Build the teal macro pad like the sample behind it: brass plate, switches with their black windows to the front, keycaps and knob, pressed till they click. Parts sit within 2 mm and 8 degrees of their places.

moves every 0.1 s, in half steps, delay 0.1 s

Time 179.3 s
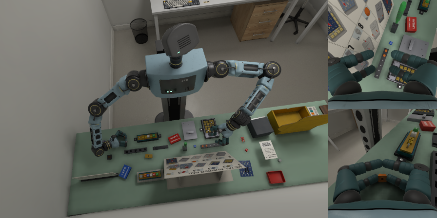C562 R410801355575538555559500419000t519494608i519507608m481515609r481485609e385724375 L556765333445579473457500590029t519522609i519477609m481478609r481523609e629702409

Ri500499499
hold
hold
Rt500499499i500501499m500499499r500501499
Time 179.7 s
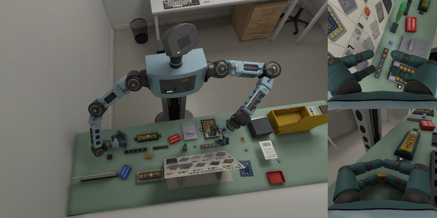C562 R410801355575538555559500419000t519494609i519507608m481515609r481485609e385724375 L556765333445579473457500590029t519522609i519477609m481478609r481523609e629702409

Rt500493501i500506501m500502500r500498500
Rt500487501i500512501m500505500r500495500
Rt500486501i500513501m500506501r500494501
hold
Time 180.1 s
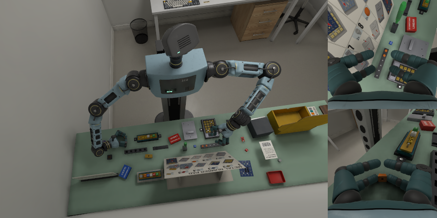C562 R410801355575538555559500419018t519482609i519517609m481519609r481481609e385724375 L556765333445579473457500590029t519522609i519477609m481478609r481523609e629702409

Rr500497500
hold
Ri500501500m500501500
R502498502498500504500
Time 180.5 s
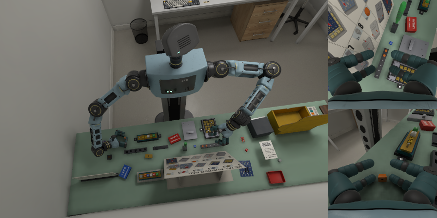C562 R410801355575538555559500419028t519478609i519522609m481522609r481478609e385724375 L556765333445579473457500590029t519522609i519477609m481478609r481523609e629702409

R502498502494500510500
R504498504487500518500
R504498504479500529500
R506500506470500541500
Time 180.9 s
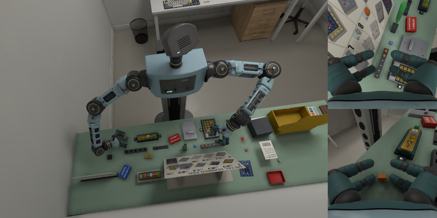C562 R411802355571547552559500419028t519478609i519522609m481522609r481478609e382719378 L556765333445579473457500590029t519522609i519477609m481478609r481523609e629702409

R506504506462500551500
R506506506458500556500
R506508506454500560500
R506508504454500562500
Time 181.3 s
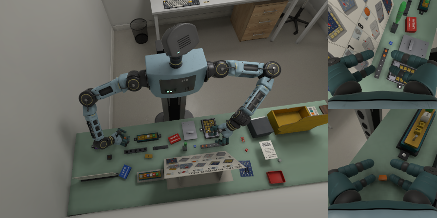C562 R411804356551576539559501420028t519478609i519522609m481522609r481478609e376705386 L556765333445579474457500590029t519522609i519477609m481478609r481523609e629702409

R506508504452500562500
R506508500454500558500
R506508500458500550500
R504508498466500541500
